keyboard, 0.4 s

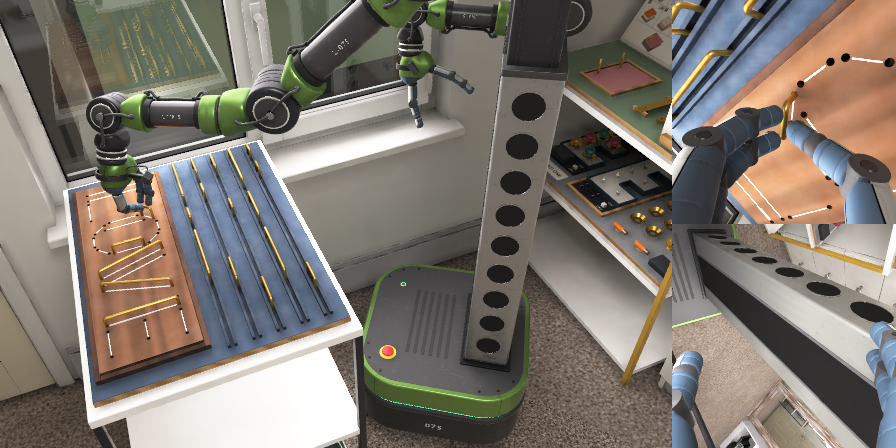R 220 844 1370, 56 71 -42, 79 -62 1, 126, tips 0 -75 146, 12 74 147, -12 74 147. L -483 894 1100, 12 95 28, -39 31 -87, 3, tips 0 11 146, 12 -9 147, -12 -9 147. Base. Camera 1754, -3 67 75, 100 5 0

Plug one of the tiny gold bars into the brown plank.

L> d1 f9 w1 k2 j1 x3 thumb 0 -13 -5 index 0 11 -4 middle 0 11 -4
